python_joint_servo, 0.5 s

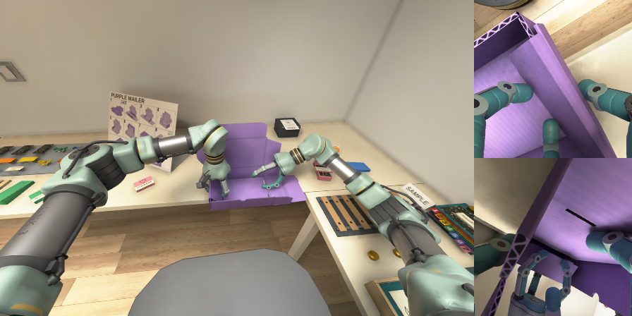R joints 50 43 -42 88 -100 89 5, 532 -152 48, 4 82 -58, -100 5 0, 74, tips 0 -44 146, 40 22 147, -38 22 146. L joints 85 14 -87 90 -131 112 127, 499 11 34, 0 0 -100, 4 100 0, 48, tips 0 37 146, 26 -17 145, -23 -16 145. Torso joints 270. Base. Head -7 40. Camera 106 -12 515, 76 -9 -65, -12 -99 0
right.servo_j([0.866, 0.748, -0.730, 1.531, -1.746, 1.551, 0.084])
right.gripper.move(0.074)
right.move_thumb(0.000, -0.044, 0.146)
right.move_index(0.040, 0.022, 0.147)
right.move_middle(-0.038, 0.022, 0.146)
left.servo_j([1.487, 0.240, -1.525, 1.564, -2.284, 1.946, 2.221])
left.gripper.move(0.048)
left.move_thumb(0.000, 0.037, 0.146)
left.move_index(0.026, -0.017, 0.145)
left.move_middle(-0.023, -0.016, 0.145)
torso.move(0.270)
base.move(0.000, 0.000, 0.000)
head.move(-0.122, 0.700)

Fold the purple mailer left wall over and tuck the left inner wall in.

right.servo_j([0.844, 0.738, -0.731, 1.525, -1.746, 1.535, 0.073])
right.gripper.move(0.086)
right.move_thumb(0.000, -0.040, 0.146)
right.move_index(0.062, 0.026, 0.147)
right.move_middle(-0.039, 0.023, 0.146)
left.servo_j([1.470, 0.247, -1.532, 1.565, -2.296, 1.931, 2.224])
left.gripper.move(0.010)
left.move_thumb(0.000, 0.003, 0.133)
left.move_index(-0.009, 0.005, 0.126)
left.move_middle(0.007, 0.004, 0.127)
